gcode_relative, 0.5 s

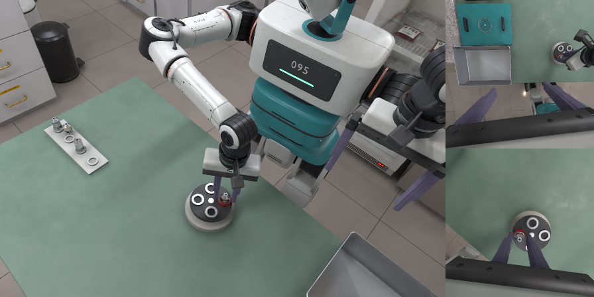R 429 4 78, 0 0 -100, 51 -86 0, 36. L 372 260 333, 0 0 -100, 0 -100 0, 128. Base. Camera 830 198 824, -55 -31 -78, -59 80 10

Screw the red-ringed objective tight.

T1 G91 G1 X0.0 Y0.0 Z0.0 A0.0 B0.0 C0.0 S0.0
